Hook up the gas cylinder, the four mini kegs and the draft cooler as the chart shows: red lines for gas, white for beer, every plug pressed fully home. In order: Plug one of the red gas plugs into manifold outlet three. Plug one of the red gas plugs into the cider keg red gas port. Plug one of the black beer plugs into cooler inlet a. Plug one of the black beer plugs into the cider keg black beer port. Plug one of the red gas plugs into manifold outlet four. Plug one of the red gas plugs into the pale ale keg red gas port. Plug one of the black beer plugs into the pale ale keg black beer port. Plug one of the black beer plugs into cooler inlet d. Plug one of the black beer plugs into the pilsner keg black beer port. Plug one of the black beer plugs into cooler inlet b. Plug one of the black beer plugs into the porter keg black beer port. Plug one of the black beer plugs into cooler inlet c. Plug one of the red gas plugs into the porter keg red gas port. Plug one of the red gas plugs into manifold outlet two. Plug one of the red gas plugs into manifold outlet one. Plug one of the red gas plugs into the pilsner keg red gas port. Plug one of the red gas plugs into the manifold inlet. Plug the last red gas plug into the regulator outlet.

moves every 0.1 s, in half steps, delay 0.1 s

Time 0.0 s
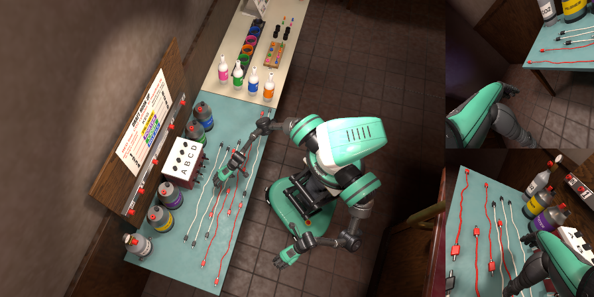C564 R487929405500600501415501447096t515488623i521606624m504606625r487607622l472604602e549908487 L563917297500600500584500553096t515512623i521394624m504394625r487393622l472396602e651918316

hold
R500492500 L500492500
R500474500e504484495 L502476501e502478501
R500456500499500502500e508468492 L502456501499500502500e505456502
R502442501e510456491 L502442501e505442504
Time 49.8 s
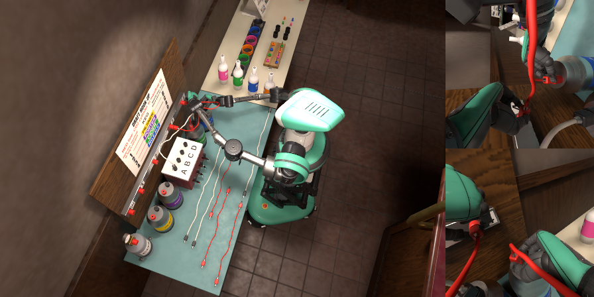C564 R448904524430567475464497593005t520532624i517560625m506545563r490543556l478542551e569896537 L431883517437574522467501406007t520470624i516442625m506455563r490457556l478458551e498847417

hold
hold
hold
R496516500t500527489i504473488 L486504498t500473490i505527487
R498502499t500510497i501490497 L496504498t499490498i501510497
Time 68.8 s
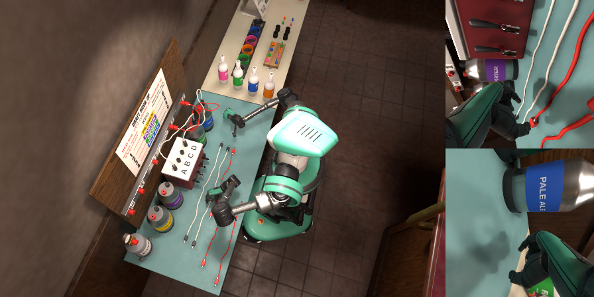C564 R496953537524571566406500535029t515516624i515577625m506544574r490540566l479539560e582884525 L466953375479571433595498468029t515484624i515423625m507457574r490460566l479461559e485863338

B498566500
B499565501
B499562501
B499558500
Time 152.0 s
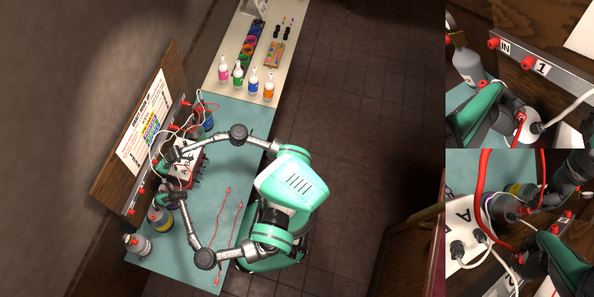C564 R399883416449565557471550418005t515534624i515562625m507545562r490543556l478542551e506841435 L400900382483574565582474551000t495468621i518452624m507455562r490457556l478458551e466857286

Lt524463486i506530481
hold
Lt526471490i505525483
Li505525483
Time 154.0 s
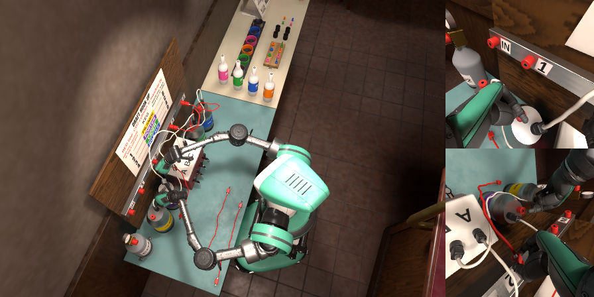C564 R399883416449565557471550418005t515534624i515562625m507545562r490543556l478542551e506841435 L400901381483574565582474551000t512440614i522476611m507452563r490457556l478458551e466858287

hold
L504480500t506491495i501503498m500502500
R502500501 L513458495t502504502i498488507m500503503r500502502l500501501
R518498493 L533442484496502500500t502528509i494462514m500504507r500501505l501502505e503470473
R539494482 L554440467488506501500t501540510i493453514m500504510r500502509
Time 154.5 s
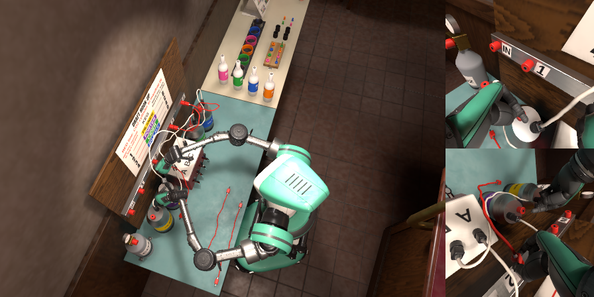C564 R399883416449564557471550418005t515534624i515562625m507545562r490543556l478542551e506841435 L402896381483574565582474551000t511441615i522474612m507453564r490458557l478458551e466856286

R559478465e525476542 L573448449482512501500t502537508i494453511l500501504
R568464451e526468536 L580462433476514500500t505529505m500500505r500501505
R571458440500502500500e519462522 L567482414472516499500t504512501l500500502
R567462433500504500500 L547498399470518500500r500500502
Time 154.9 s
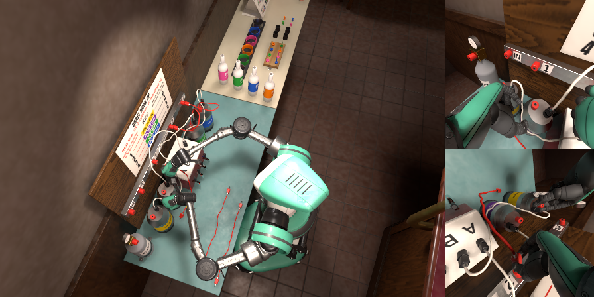C564 R411878409449564557471550418005t515534624i515562625m507545562r490543556l478542551e510837443 L416887370486582556586482548025t513480624i515424626m507456574r490459565l478460556e469850275

R567470429497508501500 L527510390470518500500r500500501
R569482428497510501500 L520518386470518500500l500500502
R569486428498512504500 L514518386470516498500
R570488426498512504500e498472484 L514518386470516498500
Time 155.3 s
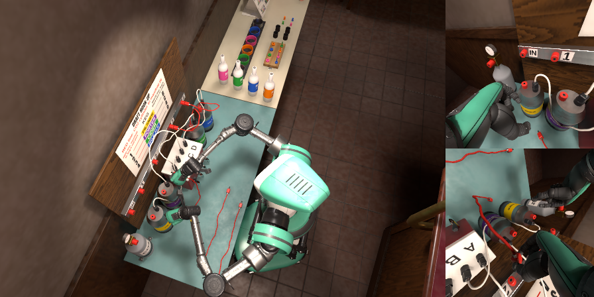C564 R424873395451564559466548419005t515534624i515562625m507545562r490543556l478542551e513832445 L422889347491592539591491540029t515483624i515423626m507456574r490459566l478460558e477848260

R572490427498514504500 L514518386470516500500l501501501
R574490428498514504500 L515518388470518500500
R575490430498516504500 L517518394469518501500
R576494438498518505500 L520526402467520501500
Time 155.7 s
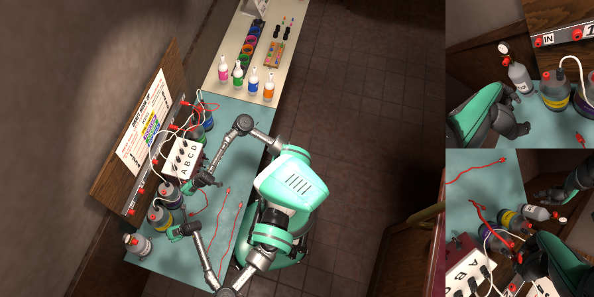C564 R439870380454563563456546423005t515534624i515562625m507545562r490543556l478542551e512827441 L425893323495598520595499530029t515483624i515423626m507456574r490459566l479461560e489848246

R577500460497524507500 L522532422465520500500
R575504483496530509500e503476488 L522534446465518500500
R564512513493534510500 L523536473467518501500
R553516534495534511500 L523536488469516501500
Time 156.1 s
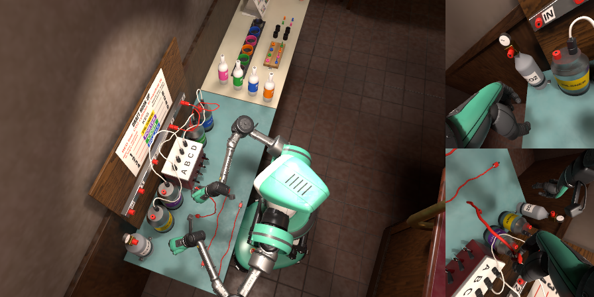C564 R455871373462562569441541431005t515534624i515562625m507545562r490543556l478542551e511823437 L429900308496600498599505516029t515483624i515423626m507456574r490459566l479461560e499849239

R545520546495534511500 L522536499470516500500
R544518548495534511500 L522536505471516500500
R544518548495534511500 L521534507474514499500e479500513
R543522550498534510500 L521534507476514500500e477500516
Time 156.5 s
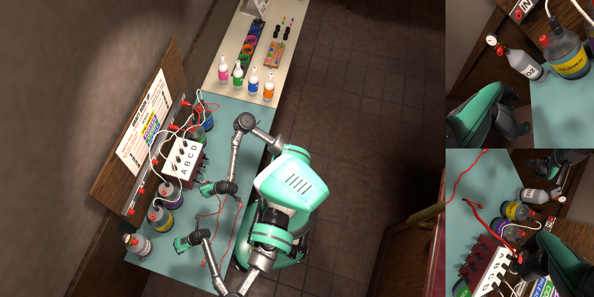C564 R464874383474562574423533445005t515534624i515562625m507545562r490543556l478542551e514822441 L434907307494597478600507503029t515483624i515423626m507456574r490459566l479461560e497850240

R544528554498534510500 L519530506475514502500e480508515
R543534561495532511500 L521534507476514500500e479514517
R541542566495532511500 L520532509476514500500
R538554572496532509500 L520532509476514500500
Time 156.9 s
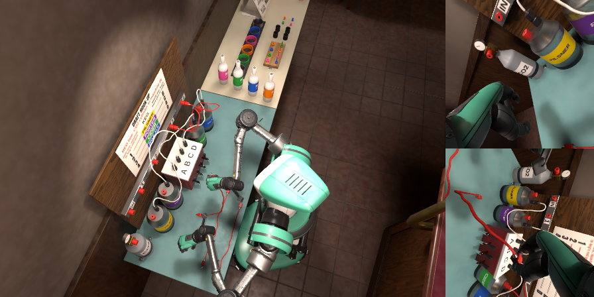C564 R473880394486563577410524463005t515534624i515562625m507545562r490543556l478542551e517823446 L437914308491592463599507493029t515483624i515423626m507456574r490459566l479461560e493852243

R531558573498530510500e520524538 L520532509475514502500
R529562572499526508500 L520534509475514502500
R525564571499524508500 L523536508476514500500
R525566571497522507500 L521534512476514500500
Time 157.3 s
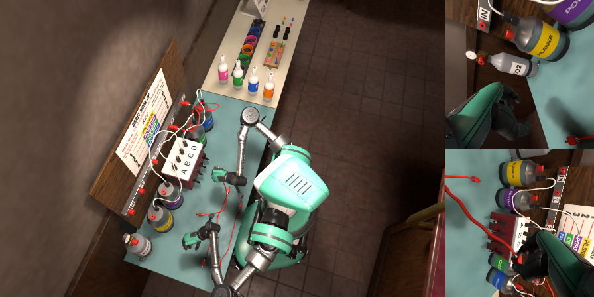C564 R480892409497564577403518482005t515534624i515562625m507545562r490543556l478542551e521829454 L441920309485585449598506482029t515483624i515423626m507456574r490459566l479461560e488854248

R525566572497522507500 L524536524476512500500
R525566572497522507500e536534538 L526538540478512501500
R522566573497524507500e533530530 L527540552482510501500
R522566573498524510500 L526538560485508500500
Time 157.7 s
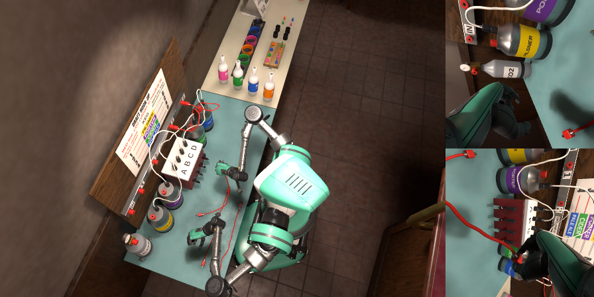C564 R485906423506566575401512497005t515534624i515562625m507545562r490543556l478542551e527837463 L446927314480575437596502472029t515483624i515423626m507456574r490459566l479461560e481859256

R525568572498524510500 L525536566489506500500
R525564572497522507500 L521526571493504501500
R525566572497522507500 L519524574e472528582
R525566571497522507500 L519522576498502499500e477526582
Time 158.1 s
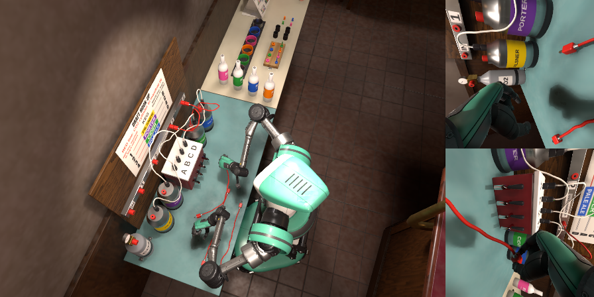C564 R490920438514568572401507513005t515534624i515562625m507545562r490543556l478542551e535843469 L451934327478571433595500469029t515483624i515423626m507456574r490459566l479461560e473867271

R524566570496522509500e558554528 L519520576e485526579
R523566572497520507500e575568529 L519522574e491530575
R525566572499516506500e574560524 L518518574
R525568572500510504500e567546517 L517520571
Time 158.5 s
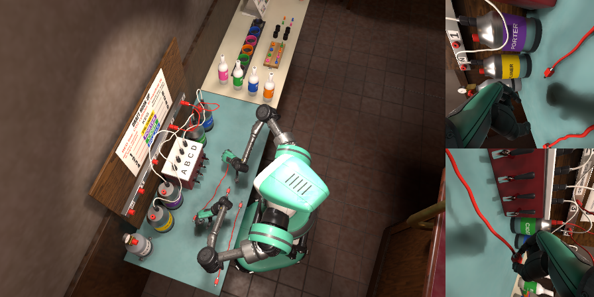C564 R495933452521570568404502528005t515534624i515562625m507545562r490543556l478542551e546853474 L454938342478571433595500468029t515483624i515423626m507456574r490459566l479461560e470872287

R524568570498506504500e559534511 L514516561
R523568567e554530507 L512514551
R521560560 L510510542502500501500
R519552550 L507510534
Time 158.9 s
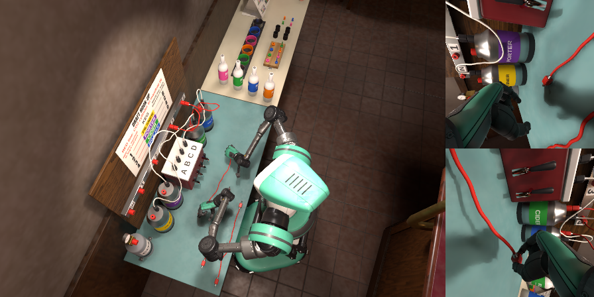C564 R500947467523571567405501532005t515534624i515562625m507545562r490543556l478542551e558861477 L457941354478570433595500468029t515483624i515423626m507456574r490459566l479461560e470877300

R514538537 L506508527
R509526524 L504506520
R503512512 L504502511
hold
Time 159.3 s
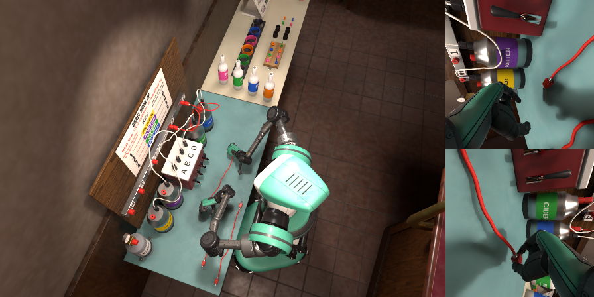C564 R503955474522571567405500531005t515534624i515562625m507545562r490543556l478542551e562863477 L458943360478571433595500468029t515483624i515423626m507456574r490459566l479461560e471879306

hold
hold
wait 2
R499498497
hold
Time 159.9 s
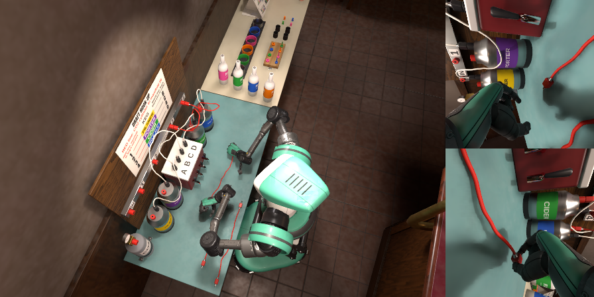C564 R503955474522571567405500531005t515534624i515562625m507545562r490543556l478542551e563863477 L458943360478571433595500468029t515483624i515423626m507456574r490459566l479461560e472879306

hold
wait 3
L495510511500504500500
L489522524500506500500
L483536538501512498500
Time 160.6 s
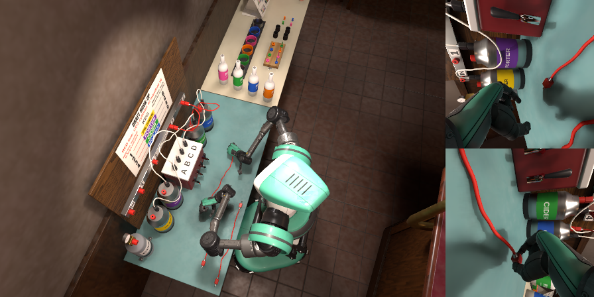C564 R503955473522571567405500531005t515534624i515562625m507545562r490543556l478542551e562863477 L458944360477571433595500468029t515483624i515423626m507456574r490459566l479461560e472879307

L480542546501514498500
L480542544501514498500
L483536538501512498500
L488526527503510499500
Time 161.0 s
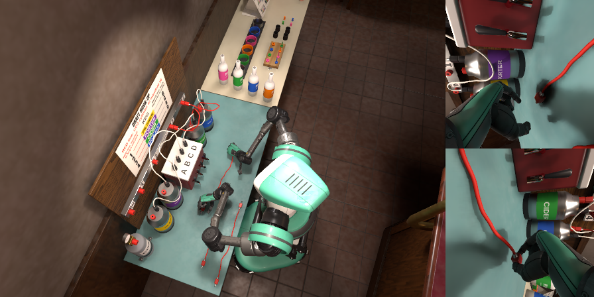C564 R503955473522571567405500531005t515534624i515562625m507545562r490543556l478542551e562863477 L454951369473571435592499460029t515483624i515423626m507456574r490459566l479461560e474882313

L492518518502508501500
L498510510
hold
hold
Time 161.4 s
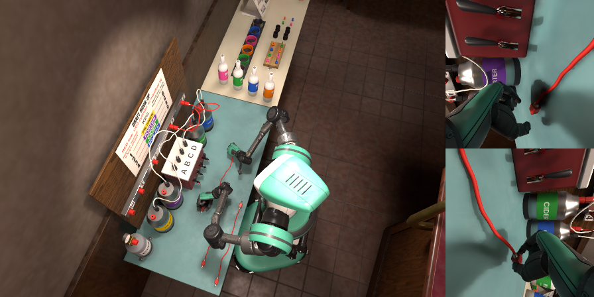C564 R503955473522571567405500531005t515534624i515562625m507545562r490543556l478542551e562863477 L452956373469571437589499455029t515483624i515423626m507456574r490459566l479461560e475883316

hold
hold
L498514499t500497500i500504500e501500507
L496526500t500495500i500506500
L496530500t500495500i500506500
